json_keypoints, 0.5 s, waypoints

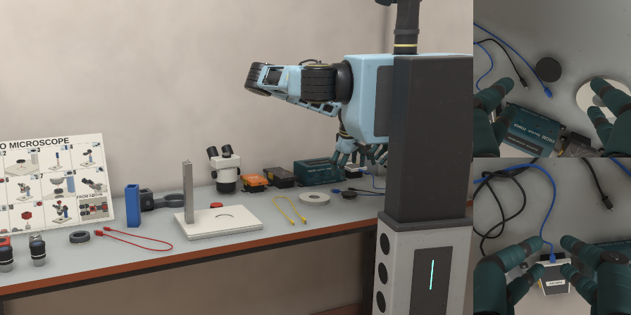R 516 -157 110, 30 12 -95, -14 99 8, 17, tips 18 -17 131, 19 17 131, -19 17 131, -19 -17 131. L 364 16 127, 29 -16 -94, -42 87 -28, 83, tips 19 49 132, 19 -50 131, -19 -50 131, -19 51 132. Base. Camera -1223 686 607, 95 -17 -25, -17 -98 -1
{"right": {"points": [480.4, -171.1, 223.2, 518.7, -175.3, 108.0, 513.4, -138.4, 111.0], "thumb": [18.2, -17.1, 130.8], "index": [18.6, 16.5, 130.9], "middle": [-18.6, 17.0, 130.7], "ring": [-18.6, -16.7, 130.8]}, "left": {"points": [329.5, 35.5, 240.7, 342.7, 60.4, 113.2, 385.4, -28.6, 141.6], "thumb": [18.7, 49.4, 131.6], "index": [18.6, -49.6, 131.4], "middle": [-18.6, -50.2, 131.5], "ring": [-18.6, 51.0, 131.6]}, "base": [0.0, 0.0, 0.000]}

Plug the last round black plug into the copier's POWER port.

{"right": {"points": [413.0, -206.8, 253.1, 445.1, -192.0, 136.8, 446.6, -156.0, 148.0], "thumb": [18.1, -17.0, 130.8], "index": [18.6, 16.7, 131.0], "ring": [-18.6, -17.1, 130.8]}, "left": {"points": [464.3, -28.5, 181.7, 453.1, -8.7, 60.6, 493.6, -47.6, 63.5], "thumb": [18.3, 26.0, 109.8], "index": [18.6, -26.3, 109.9], "middle": [-18.6, -26.5, 110.8], "ring": [-18.6, 27.6, 112.2]}}
